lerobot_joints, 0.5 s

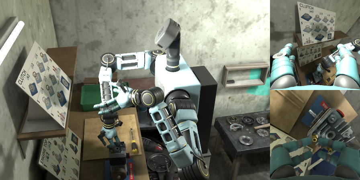R joints 93 9 -115 99 84 -62 -35, 396 34 206, 7 6 -100, -59 81 0, 12, tips 19 -14 109, 19 15 109, -19 14 109, -19 -14 109. L joints 10 70 41 144 -80 68 -58, 385 204 639, 74 -59 -32, -54 -81 23, 112, tips 19 66 131, 19 -66 131, -19 -66 131, -19 66 131. Torso joints 866. Base. Camera 399 1167 1305, -11 -83 -55, -99 16 -3
{"right_j1.pos": 93.0, "right_j2.pos": 9.1, "right_j3.pos": -115.5, "right_j4.pos": 98.7, "right_j5.pos": 84.4, "right_j6.pos": -61.6, "right_j7.pos": -34.9, "right_grip.pos": 11, "right_thumb_x.pos": 18.6, "right_thumb_y.pos": -14.1, "right_thumb_z.pos": 109.3, "right_index_x.pos": 18.6, "right_index_y.pos": 14.6, "right_index_z.pos": 109.1, "right_middle_x.pos": -18.6, "right_middle_y.pos": 14.0, "right_middle_z.pos": 108.6, "right_ring_x.pos": -18.6, "right_ring_y.pos": -13.9, "right_ring_z.pos": 108.6, "left_j1.pos": 10.4, "left_j2.pos": 70.0, "left_j3.pos": 41.3, "left_j4.pos": 143.5, "left_j5.pos": -79.8, "left_j6.pos": 68.0, "left_j7.pos": -57.9, "left_grip.pos": 100, "left_thumb_x.pos": 18.6, "left_thumb_y.pos": 66.1, "left_thumb_z.pos": 131.0, "left_index_x.pos": 18.6, "left_index_y.pos": -66.2, "left_index_z.pos": 131.0, "left_middle_x.pos": -18.6, "left_middle_y.pos": -66.2, "left_middle_z.pos": 131.0, "left_ring_x.pos": -18.6, "left_ring_y.pos": 66.2, "left_ring_z.pos": 131.0, "t1.pos": 866.1, "forward.pos": 0.0, "left.pos": 0.0, "turn_left.pos": 0.0}

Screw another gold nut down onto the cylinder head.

{"right_j1.pos": 92.3, "right_j2.pos": 9.5, "right_j3.pos": -114.9, "right_j4.pos": 98.9, "right_j5.pos": 90.6, "right_j6.pos": -60.3, "right_j7.pos": -113.7, "right_grip.pos": 11, "right_thumb_x.pos": 18.6, "right_thumb_y.pos": -14.1, "right_thumb_z.pos": 109.4, "right_index_x.pos": 18.6, "right_index_y.pos": 14.8, "right_index_z.pos": 109.3, "right_middle_x.pos": -18.6, "right_middle_y.pos": 14.2, "right_middle_z.pos": 108.8, "right_ring_x.pos": -18.6, "right_ring_y.pos": -14.1, "right_ring_z.pos": 108.8, "left_j1.pos": 10.5, "left_j2.pos": 70.2, "left_j3.pos": 41.2, "left_j4.pos": 143.4, "left_j5.pos": -79.6, "left_j6.pos": 67.9, "left_j7.pos": -57.8, "left_grip.pos": 100, "left_thumb_x.pos": 18.6, "left_thumb_y.pos": 66.1, "left_thumb_z.pos": 131.0, "left_index_x.pos": 18.6, "left_index_y.pos": -66.2, "left_index_z.pos": 131.0, "left_middle_x.pos": -18.6, "left_middle_y.pos": -66.2, "left_middle_z.pos": 131.0, "left_ring_x.pos": -18.6, "left_ring_y.pos": 66.2, "left_ring_z.pos": 131.0, "t1.pos": 865.4, "forward.pos": -0.2, "left.pos": 0.1, "turn_left.pos": 0.0}
